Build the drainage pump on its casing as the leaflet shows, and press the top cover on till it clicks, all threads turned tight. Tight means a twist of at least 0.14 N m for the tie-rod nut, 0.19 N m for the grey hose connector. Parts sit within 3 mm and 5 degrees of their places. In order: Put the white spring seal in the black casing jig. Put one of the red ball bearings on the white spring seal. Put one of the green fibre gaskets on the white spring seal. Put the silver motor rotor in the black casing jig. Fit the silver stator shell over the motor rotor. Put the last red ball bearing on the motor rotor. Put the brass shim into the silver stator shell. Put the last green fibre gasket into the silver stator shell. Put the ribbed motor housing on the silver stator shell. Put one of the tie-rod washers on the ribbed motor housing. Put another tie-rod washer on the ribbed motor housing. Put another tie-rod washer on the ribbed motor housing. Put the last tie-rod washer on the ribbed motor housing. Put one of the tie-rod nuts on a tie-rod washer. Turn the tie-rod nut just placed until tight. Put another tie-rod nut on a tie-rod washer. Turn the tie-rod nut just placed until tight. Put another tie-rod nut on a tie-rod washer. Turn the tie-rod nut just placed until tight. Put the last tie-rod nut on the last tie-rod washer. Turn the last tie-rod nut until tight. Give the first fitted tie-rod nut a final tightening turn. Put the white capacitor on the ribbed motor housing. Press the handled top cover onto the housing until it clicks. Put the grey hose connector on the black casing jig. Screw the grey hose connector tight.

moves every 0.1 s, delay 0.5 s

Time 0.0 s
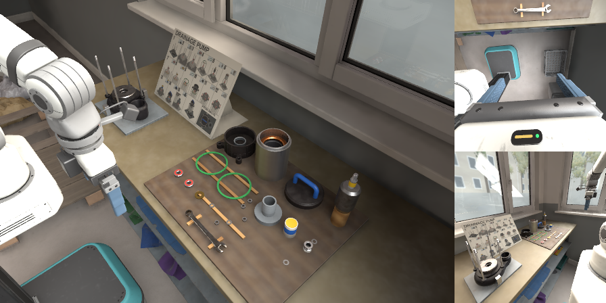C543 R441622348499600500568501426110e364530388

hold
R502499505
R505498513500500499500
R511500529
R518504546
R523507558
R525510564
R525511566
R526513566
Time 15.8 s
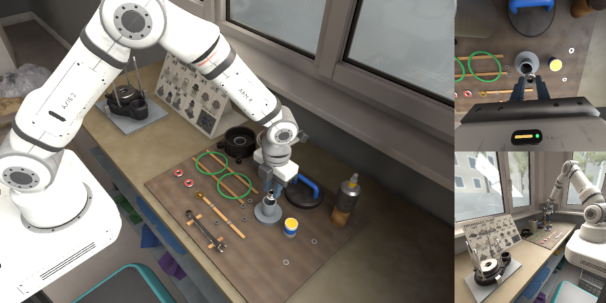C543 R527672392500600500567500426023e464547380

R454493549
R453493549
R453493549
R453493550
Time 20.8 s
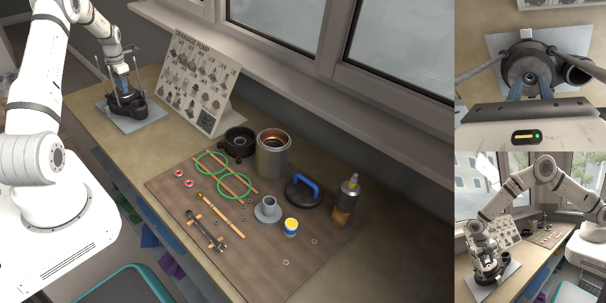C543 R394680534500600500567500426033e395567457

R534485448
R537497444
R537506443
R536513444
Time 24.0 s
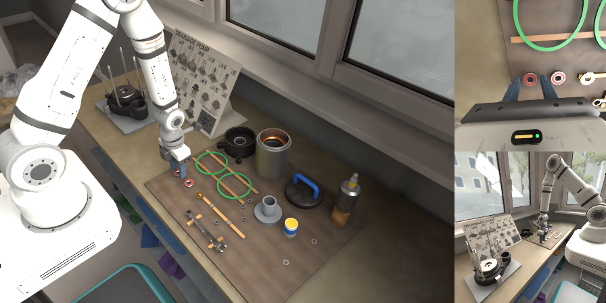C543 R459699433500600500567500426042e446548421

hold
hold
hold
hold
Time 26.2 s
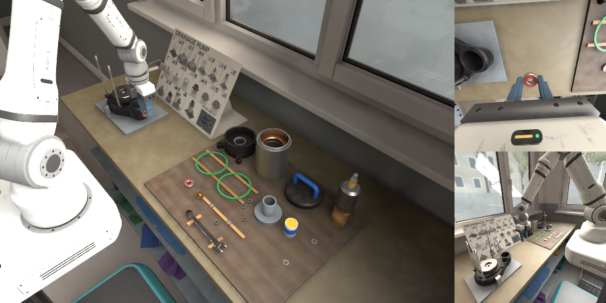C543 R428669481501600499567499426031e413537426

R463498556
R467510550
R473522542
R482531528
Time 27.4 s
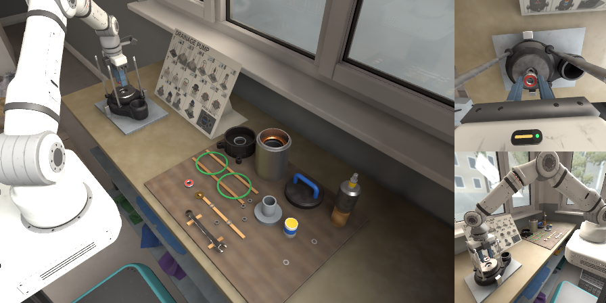C543 R394676534500600500567500426031e394566456

hold
R500505499
R500510499
R500511499
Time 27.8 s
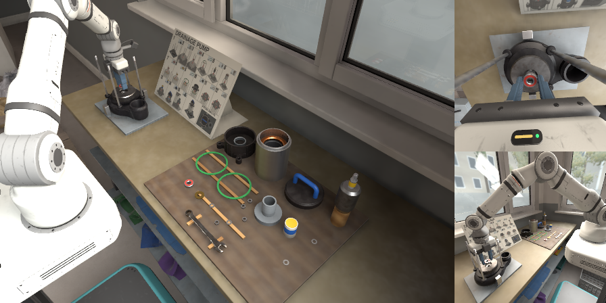C543 R394678534500600500567500426031e395567457

R500509500
hold
hold
R500500500
hold
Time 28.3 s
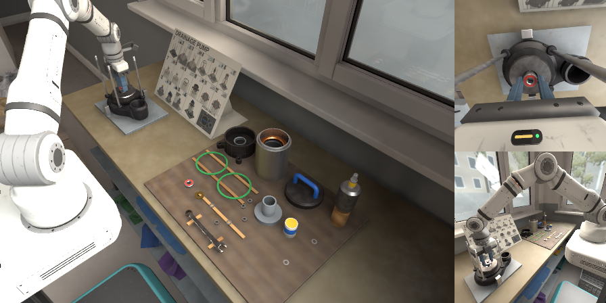C543 R394681534500600500567500426031e394568458

R500500500500500500510
R500500500500500500507
hold
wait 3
R500495499
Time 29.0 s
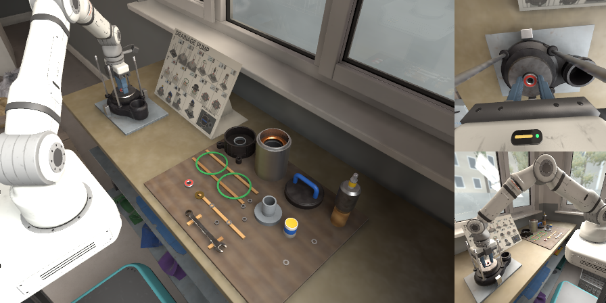C543 R394682534500600500567500426031e394569458

R500491499500500501474
R500493500
R500498500500500500500
hold
R500500500
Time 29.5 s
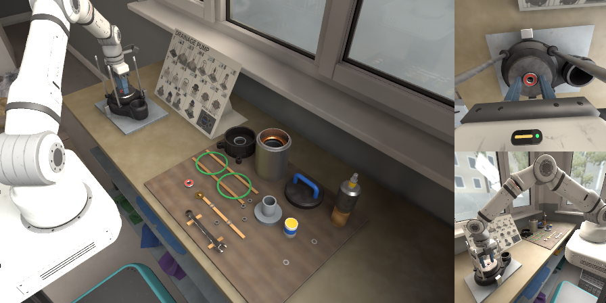C543 R394682534500600500567500426038e394569458

R500503500
R500508500
R500511500
R500511500
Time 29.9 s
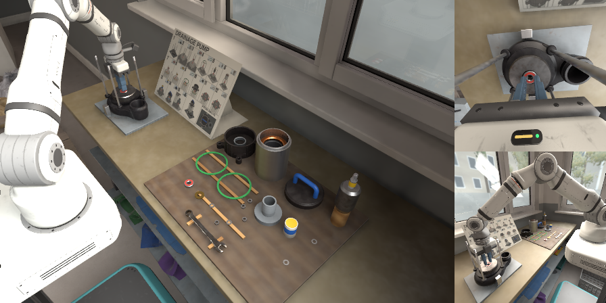C543 R394680534500600500567500426012e395568457

R500514500
R500517500
R500518500
hold
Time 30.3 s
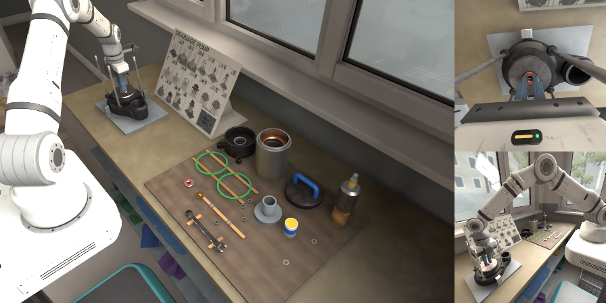C543 R394682534500600500567500426012e395569458

hold
R500510500
R501499500500500500540
R501479499500500500540
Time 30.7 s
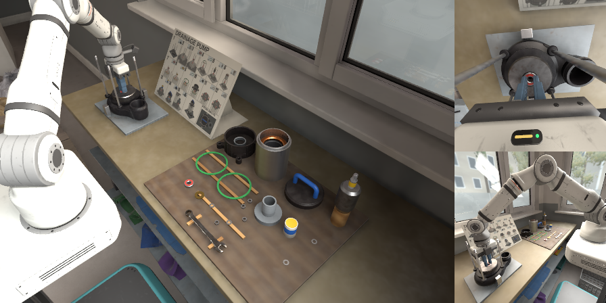C543 R394682534500600500567500426012e395570459

R503456496501500501540
R510445486501500501540
R519448476500500500540
R528459465500500500534
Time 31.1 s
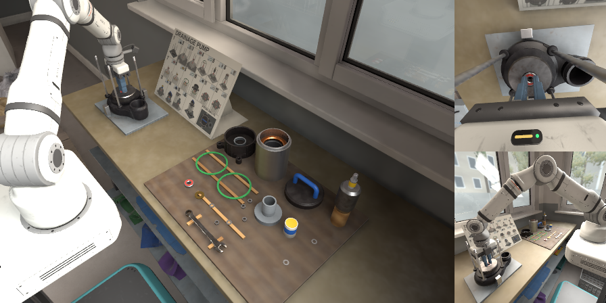C543 R394682534500600499567499426012e395569458

R536471455
R541484449
R543493448
R544500449499500499500
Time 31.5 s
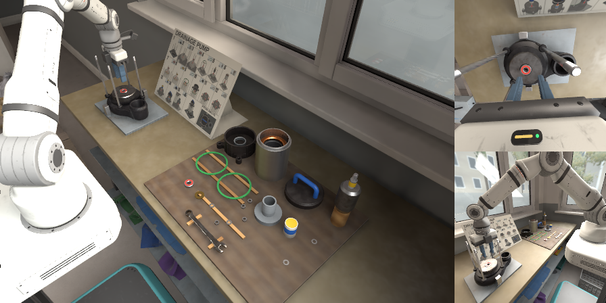C543 R398662528500600500567500426041e397555448

R545505449
R546509449
R546512450
R546514451
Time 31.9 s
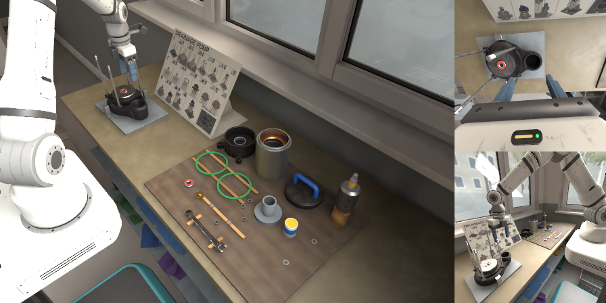C543 R412654510499600501567501426066e402543436

R546516452
R547518453
R547519454
R547520455
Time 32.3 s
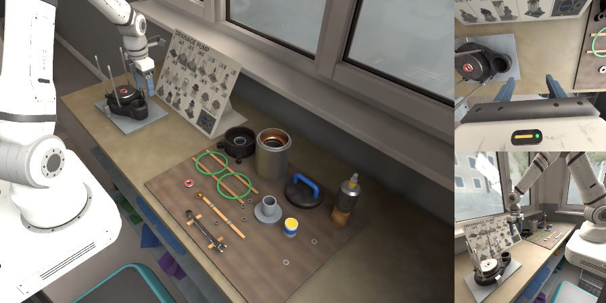C543 R431656488499600500567501426066e410535423

R548521455
R549523456
R548524457499500499500
R549525458
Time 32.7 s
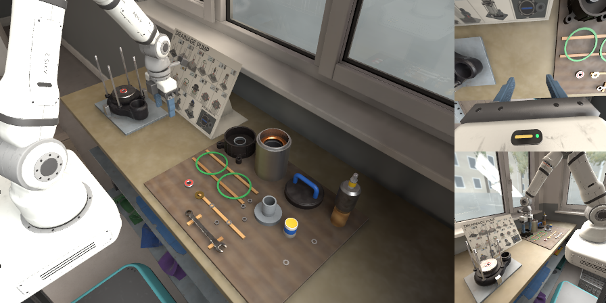C543 R451663468499600500567501426066e420533416

R549526458
R549527458
R548526461
R543524466
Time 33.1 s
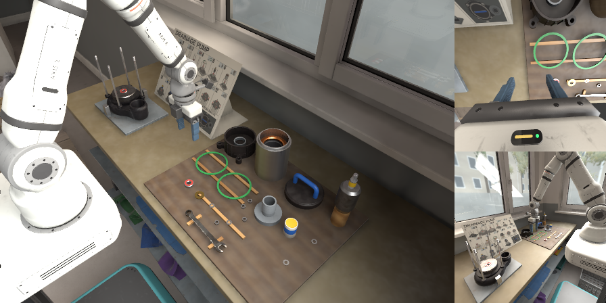C543 R473674446499600500567501426066e437537410

R536522472
R525517481
R515511489
R506505496
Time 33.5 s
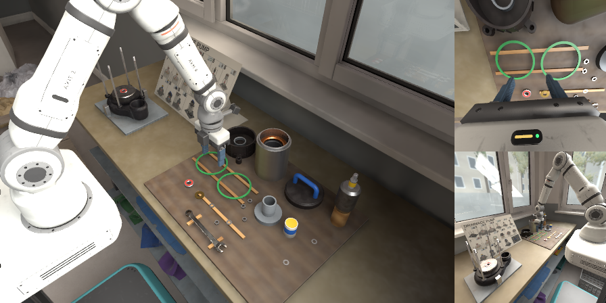C543 R491683430499600500567501426066e449543406

R502501499
hold
R500500500
R500501500
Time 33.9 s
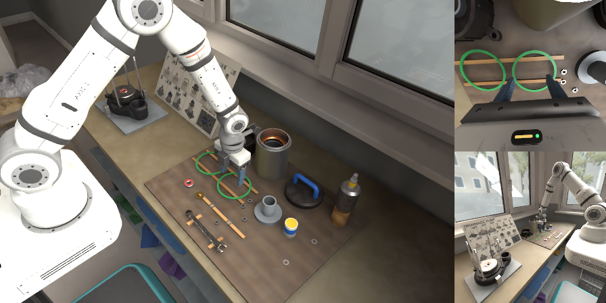C543 R504691420499600500567501426066e462551401

R500505500
R501510499
R501514499
R500514499
R499511499
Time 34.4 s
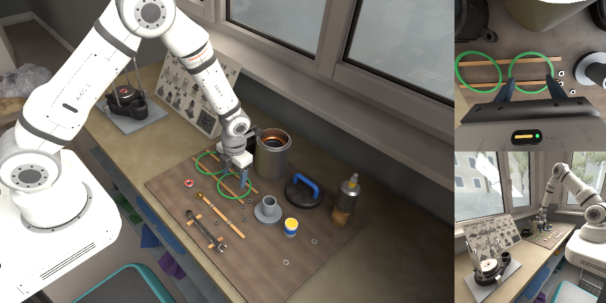C543 R505692419500600500567500426066e463552401

R500507500500499499517
R500503500
R500501500500501500500
hold
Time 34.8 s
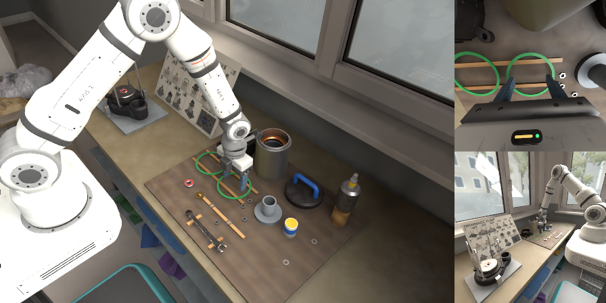C543 R505696419499600500567500426066e466555402

hold
hold
hold
hold
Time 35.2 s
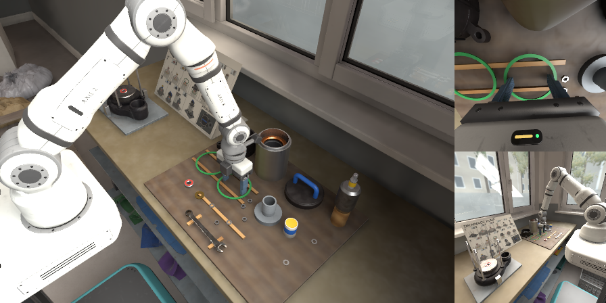C543 R505699419500600500568500426078e467557402

R499492500
R498482501
R493471507
R485464515
R475459526
R465459534
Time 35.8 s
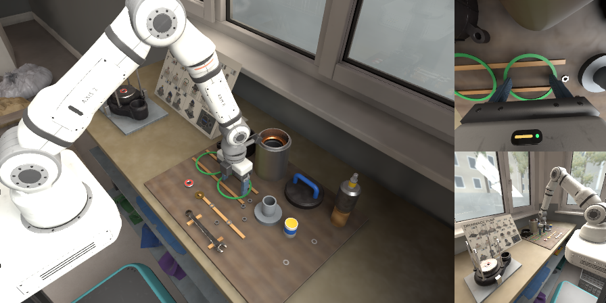C543 R505699419500600500567500426079e467557402

R461461540
R459464541
R458466542
R458468543
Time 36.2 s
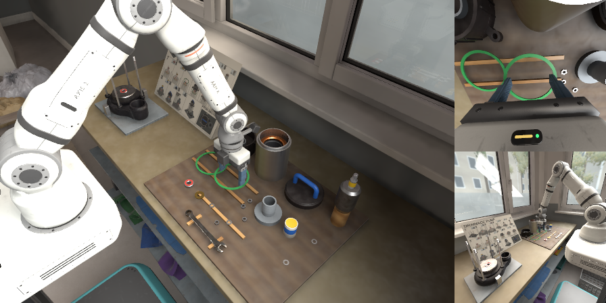C543 R501686423500600500567500426079e455545403

R457470544
R457471545
R457472545501500501500
R456473545
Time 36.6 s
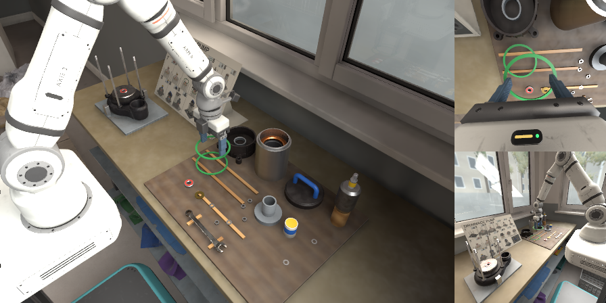C543 R486671438501600499567499426079e442537406

R455474546
R455475546
R455477546
R455479547
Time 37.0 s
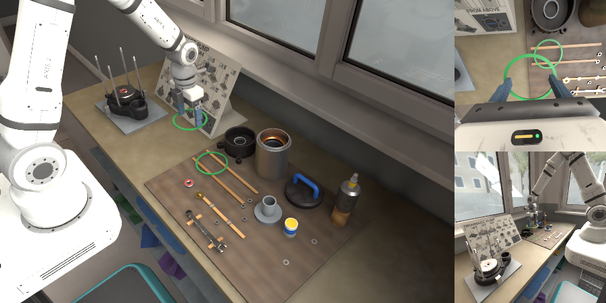C543 R468658457501600499567499426079e426532408

R454480548
R454482548
R453484547
R453486547
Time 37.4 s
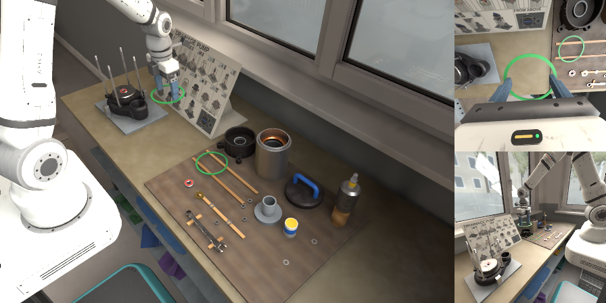C543 R449647476501600500567499426079e416530411

R453490548500499501500
R453495548
R454503548501500501500
R456511545
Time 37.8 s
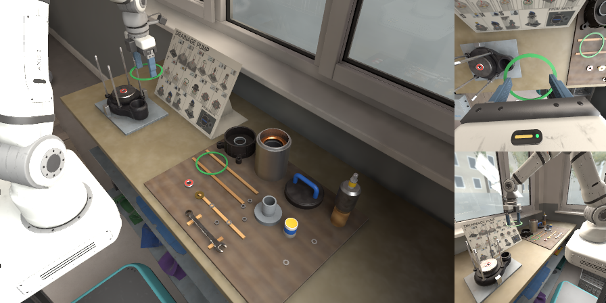C543 R427637499501600499567499426079e407534422

R465523535
R477534524
R489543513
R496548505
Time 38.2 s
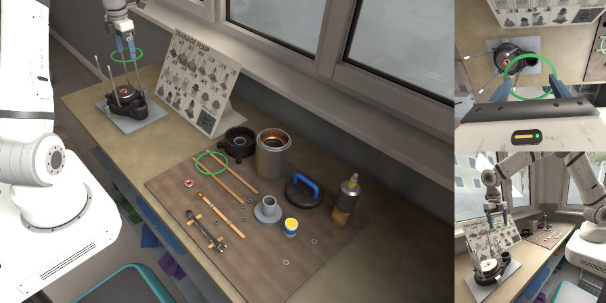C543 R407634520501600499567499426079e399543435

R500550501
R501548499
R501541499
R500533499
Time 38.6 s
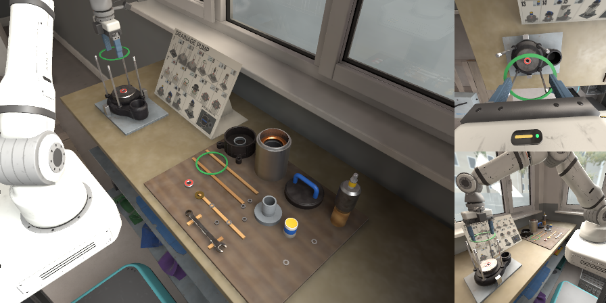C543 R394645533500600500567499426079e395554447

R500523500
R500515500
R500509500
R500506500
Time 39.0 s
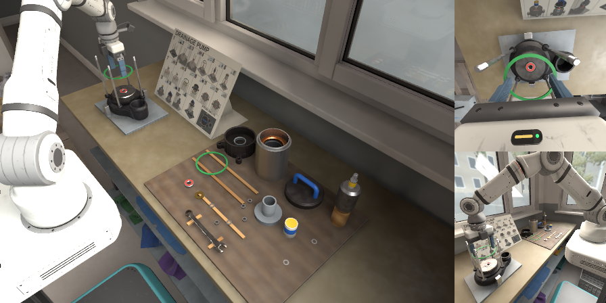C543 R394664534500600500567500426079e395560452

hold
hold
hold
hold
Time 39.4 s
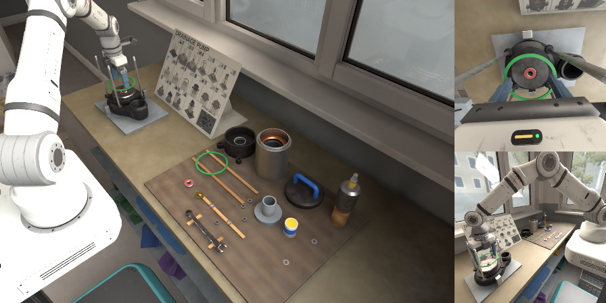C543 R394675534500600500567500426079e395565456

R500507500
R500514500
R500515500
R500510500
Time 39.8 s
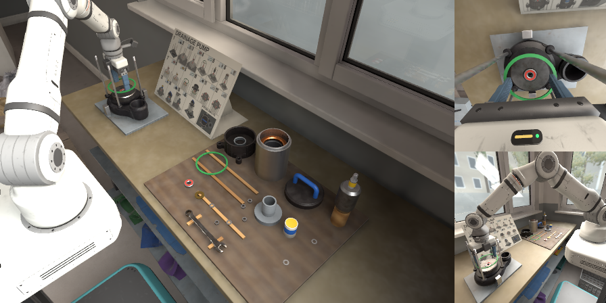C543 R394676534500600500567500426079e395566456

R500505499
hold
R500500500
R500499500500500500490
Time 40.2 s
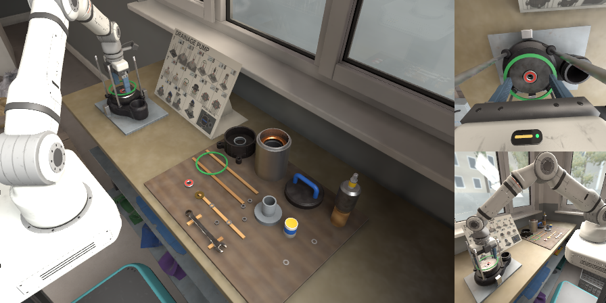C543 R394681534500600500567500426079e395568458

hold
hold
R500500500500500500494
hold
hold
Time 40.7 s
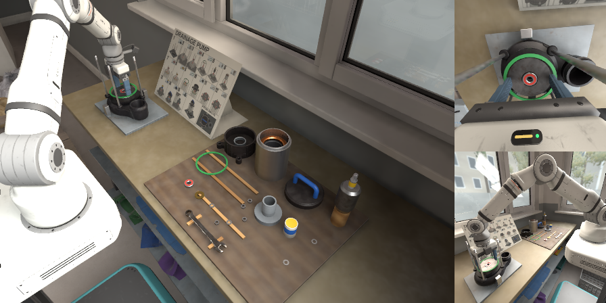C543 R394682534500600500567500426079e395569458

R500492500
R500481499
R503465497
R508453494
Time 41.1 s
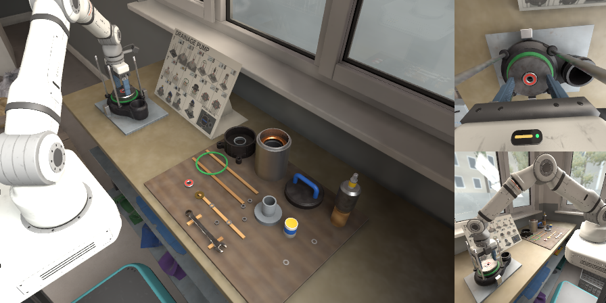C543 R394682534500600500567500426068e395569458

R519448485
R530451476
R540458469
R545466465
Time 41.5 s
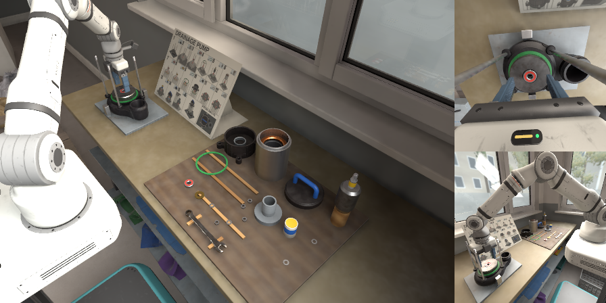C543 R394674533500600500567500426068e395564455

R549474462
R550479461
R551483460
R552486460
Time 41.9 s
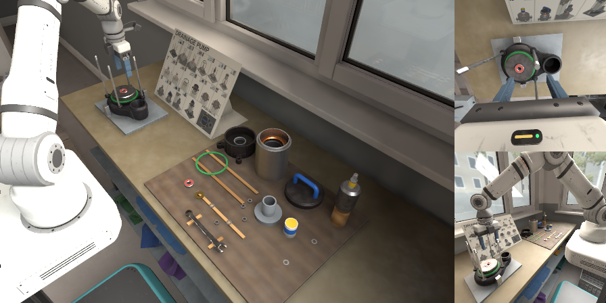C543 R403656526500600501567501426068e398553446

R553488460
R553490459
R553493459
R553494459
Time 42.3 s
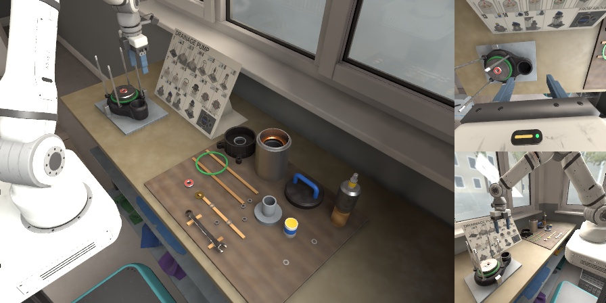C543 R424645510499600501567501426068e407540432

R554495459499500499500
R554496459
R554497459
R554499459
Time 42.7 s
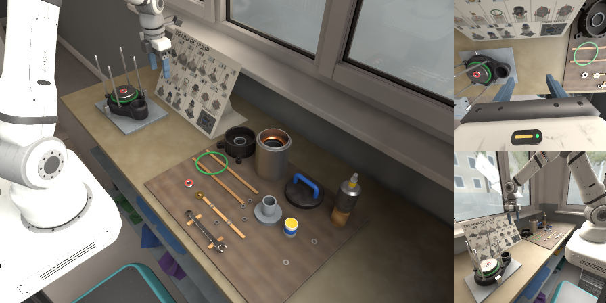C543 R449639490499600501567501426068e416533417

R554499459
R553500459
R553501459
R554501459
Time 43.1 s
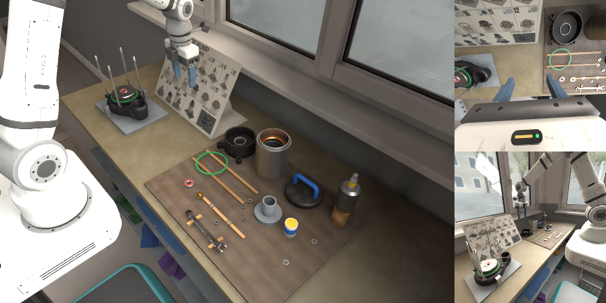C543 R472637472499600500567501426068e424531408

R554502459
R553503459
R553503459
R554503459
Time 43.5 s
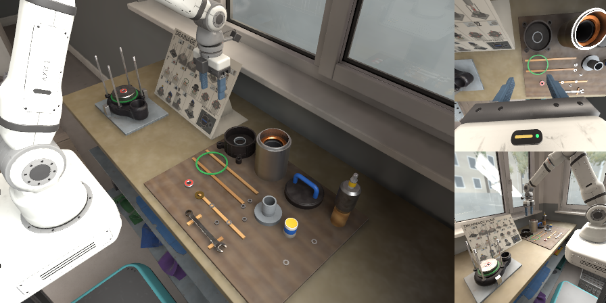C543 R495637454499600500567501426068e433532402

R554504459
R553505459
R552505459
R553505459
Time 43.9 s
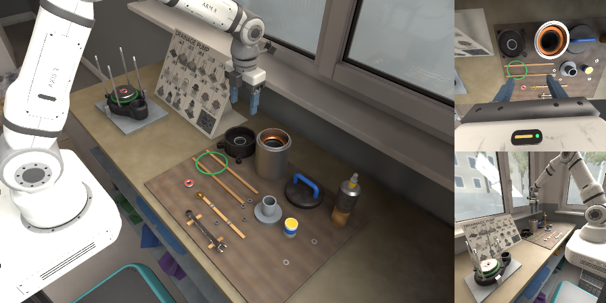C543 R518638436499600500567501426068e445536397

R553506459
R553507459
R552507460
R551508461
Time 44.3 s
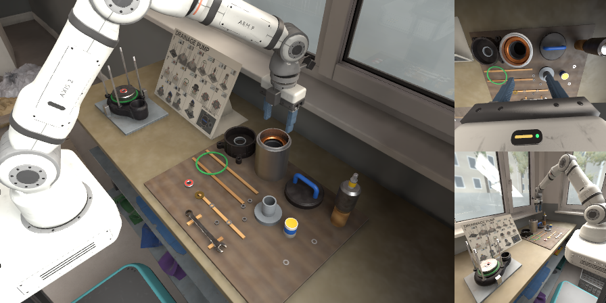C543 R540640418499600500567501426068e459545392

R545508465
R537507471
R525505481
R515504489
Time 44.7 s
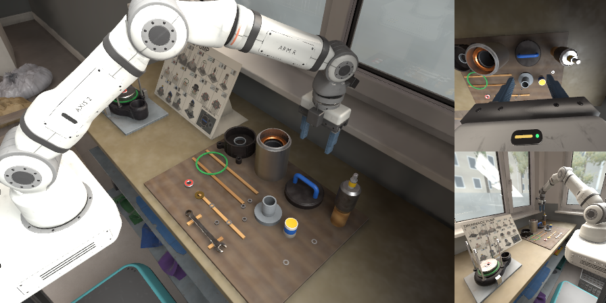C543 R560643402499600500567501426068e471555387

R507502495
R502501498499500499500
hold
hold
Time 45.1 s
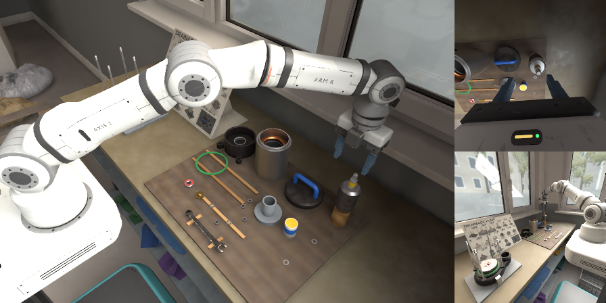C543 R579646387499600500567501426068e487579379

R500507500
R500515499
R499523499
R500528500
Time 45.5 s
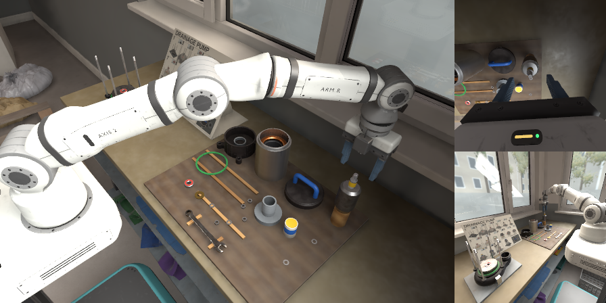C543 R581647386499600500567500426068e489583379

R500531500
R500531500
R500528500
R500523500
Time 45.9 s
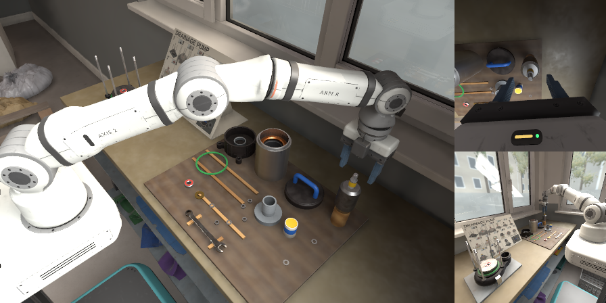C543 R581653386500600499567500426068e489583379

R500516500
R500509500
R500503500
hold
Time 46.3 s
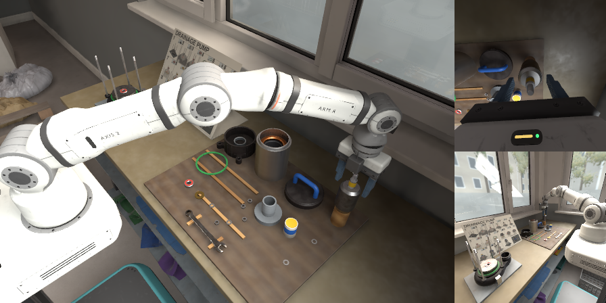C543 R581666386500600499567500426068e490587379

hold
R500499500501500500460
R500499500501500500460
R500500499500500500460
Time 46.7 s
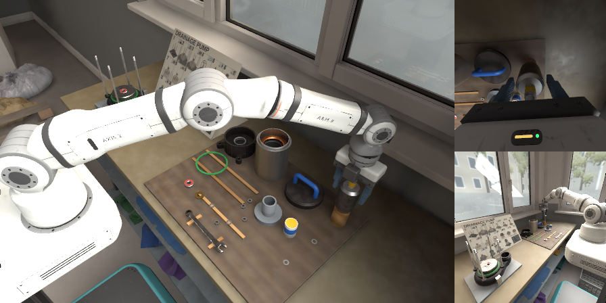C543 R581671386500600499567500426068e491589379

R499500500500500500460
R500500500500500500490
R500500500500500500490
R500500500500500500490
hold
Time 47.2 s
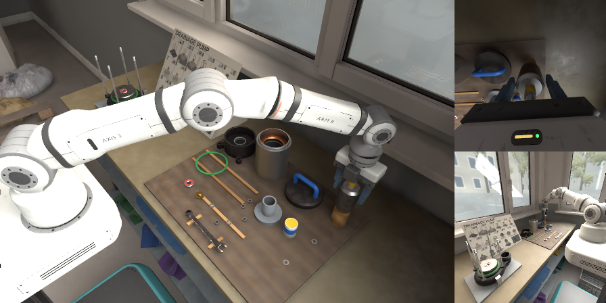C543 R581671386500600500567501426060e491589379

hold
hold
hold
R500492500
